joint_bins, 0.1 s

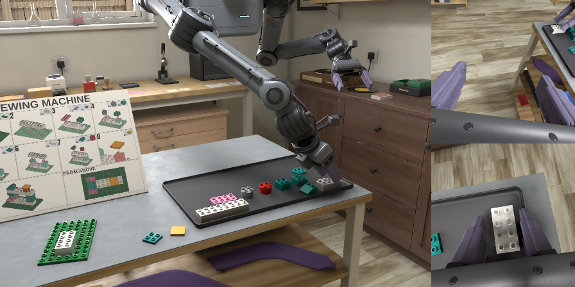R joints 72 5 -117 45 -27 31 -125, 589 48 43, -1 62 -79, 100 2 0, 44. L joints -43 9 55 135 -66 -6 -146, 295 395 202, 82 -27 -51, -34 -94 -5, 94. Torso joints 656. Base. Camera 1356 -631 471, -86 39 -32, 42 91 -3

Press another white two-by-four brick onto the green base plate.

127 127 127 126 129 129 128 120 128 128 128 128 128 128 128 255 128 128 128 128
